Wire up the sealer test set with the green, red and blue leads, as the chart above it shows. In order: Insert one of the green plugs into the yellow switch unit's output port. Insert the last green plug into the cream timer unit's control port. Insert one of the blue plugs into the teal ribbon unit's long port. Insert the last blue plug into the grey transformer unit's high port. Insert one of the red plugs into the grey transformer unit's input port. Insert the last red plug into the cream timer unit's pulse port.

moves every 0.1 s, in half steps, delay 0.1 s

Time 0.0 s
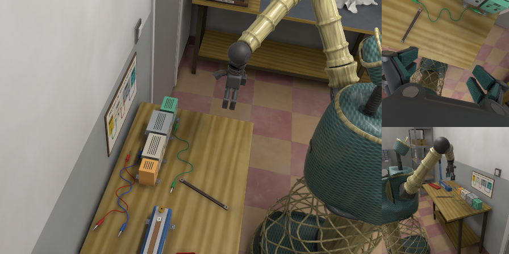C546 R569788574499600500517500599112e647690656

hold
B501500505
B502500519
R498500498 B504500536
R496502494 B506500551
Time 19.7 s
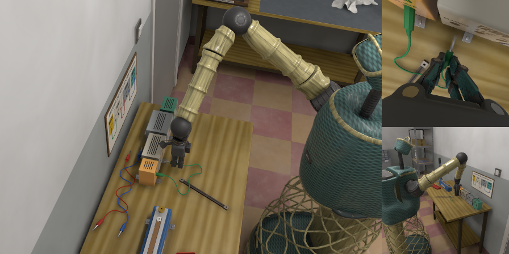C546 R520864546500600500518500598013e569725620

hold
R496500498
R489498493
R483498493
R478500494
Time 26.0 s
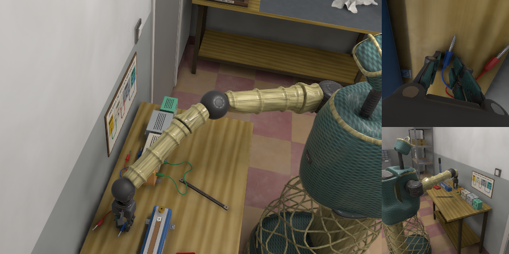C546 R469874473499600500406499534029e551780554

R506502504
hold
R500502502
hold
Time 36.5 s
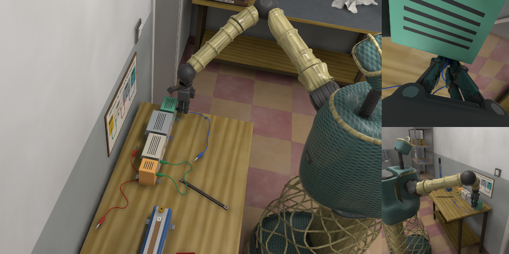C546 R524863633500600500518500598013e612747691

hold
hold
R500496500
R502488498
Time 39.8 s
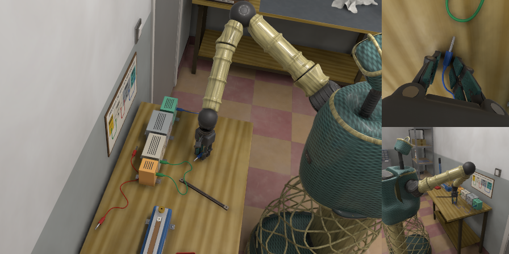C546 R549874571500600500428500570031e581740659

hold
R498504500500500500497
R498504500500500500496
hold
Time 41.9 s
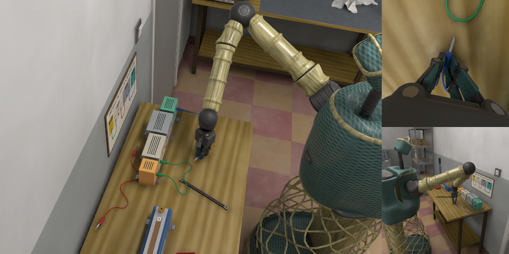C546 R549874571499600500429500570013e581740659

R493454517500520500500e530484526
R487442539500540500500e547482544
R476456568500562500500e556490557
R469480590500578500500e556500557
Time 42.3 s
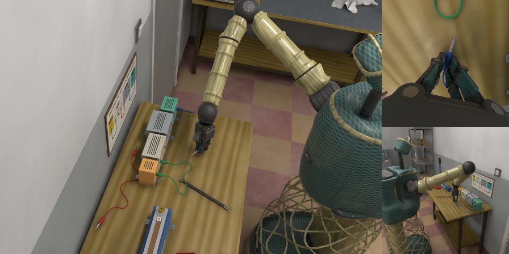C546 R547866576499600500440500580013e587737664

R464494601502586498500e554508556
R464496599502586498500e548510550
R461500585502568500500e535510537
R459502567502546502500e519510520
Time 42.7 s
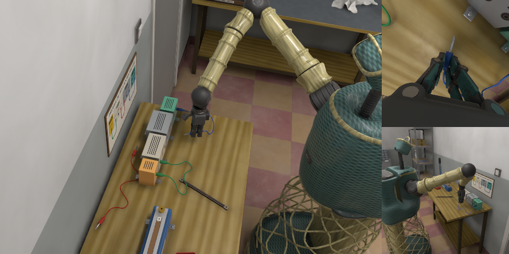C546 R540863596500600499497501600013e599738677

R465504537502524500500e504506506
R477504514502508500500
R488502501
hold
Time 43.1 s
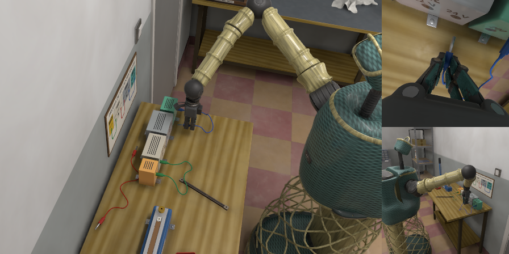C546 R533863606500600499519501598013e601740680

hold
hold
hold
R498500498500500502500
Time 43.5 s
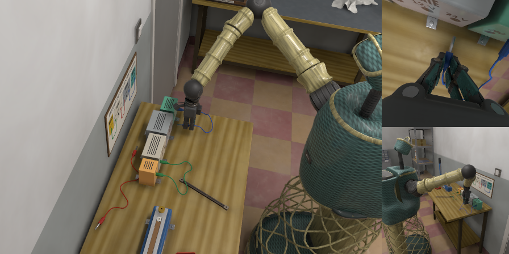C546 R532864606500600500519500598013e601740679

R494500498501500508500
R488502495503498514500
R485502493504498520500
R480502494505500518500
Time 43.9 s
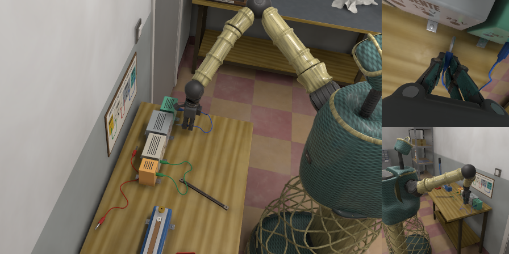C546 R531864605494600501518500598013e601739679

R478500498
R478500500500500504500
R476500502500500502500
R476500504
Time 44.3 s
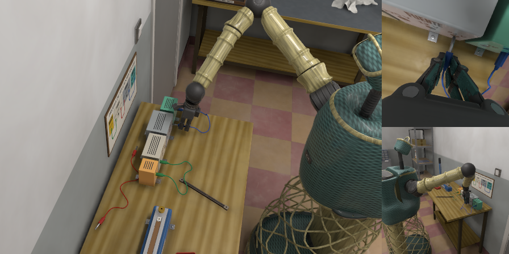C546 R526864605486599502518500598013e599737676

R476498504
R474498504
R471498506
R473498506
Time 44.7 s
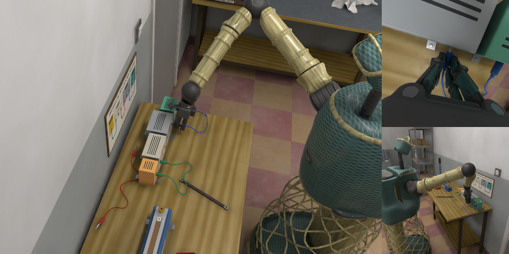C546 R522864606486599502518500598013e597738675

R473498506
R480498504
hold
R482498505
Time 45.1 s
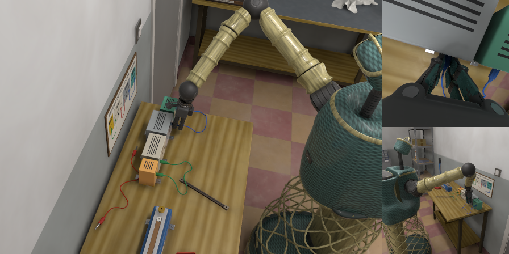C546 R519864606486599502518500598013e596738674

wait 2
R490498501
R496500500
R502500498
R504500498
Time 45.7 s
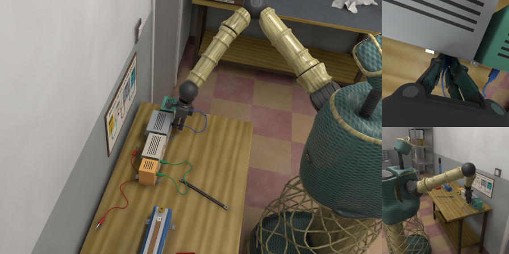C546 R519865606486599502518500598013e596737674

hold
R504498496
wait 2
R504498498500500498519
R502498498
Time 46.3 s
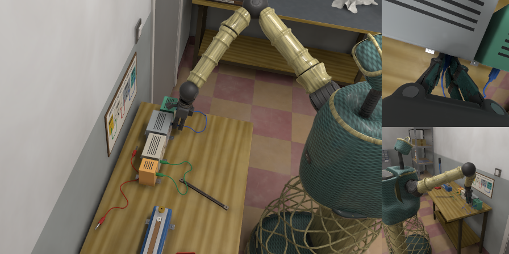C546 R519865606485599503518500598013e596737673

hold
hold
R502490498
R506478498e515496511
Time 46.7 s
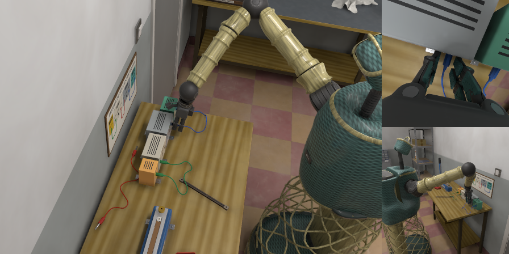C546 R519864606486599503519500598032e596737673

R510456497e525490516
R508436495500504500500e529478512
R495414486500524498503e521460494
R478402476500544496505e505448468
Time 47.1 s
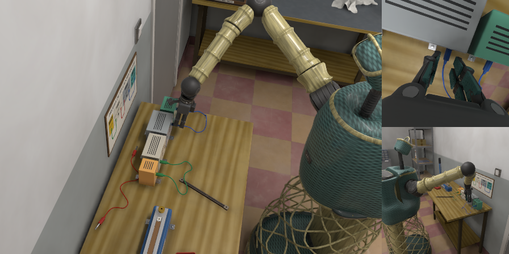C546 R521856606486599503520500598032e601734676

R453410458498558496500e477446438
R430430442498564496503e451454414
R413460431498568494500e428470398
R404482424496568496503e418488391
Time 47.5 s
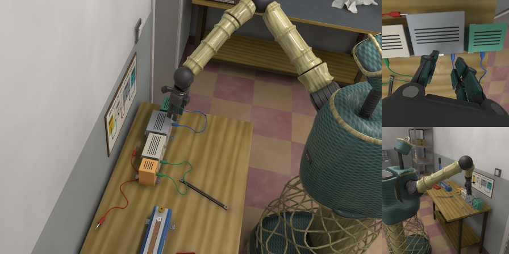C546 R512837598490599506556500583040e597724664

R402496422494566498500e420500391
R402500424494566498503e424510394
R402504424496566500500e428522396
R404512424496564502503e434530398
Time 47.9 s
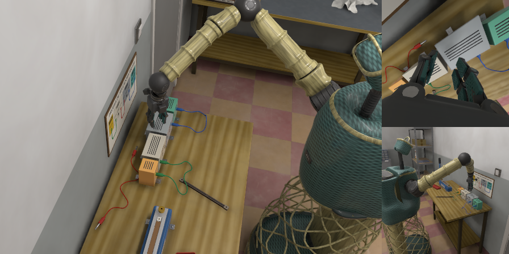C546 R493835583497600506586499550045e579723640

R411534431494566502500e437542405
R423556440494564504500e441552415
R443578457496554504500e451556436
R466582475496542504500e465550461
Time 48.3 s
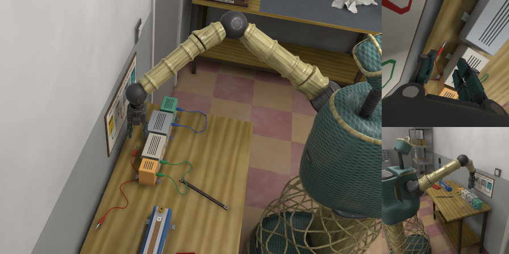C546 R472842566501600502600499497048e565732619

R485564491498524504500
R496538500
R500516504500500502500
hold
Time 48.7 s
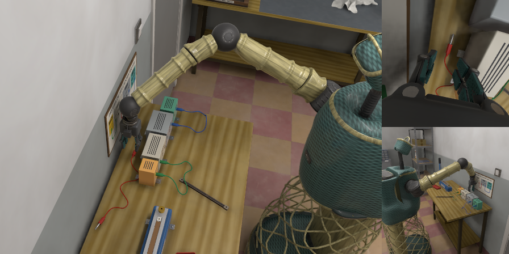C546 R467855562500600500597500477048e559740612

R502500502
hold
hold
hold
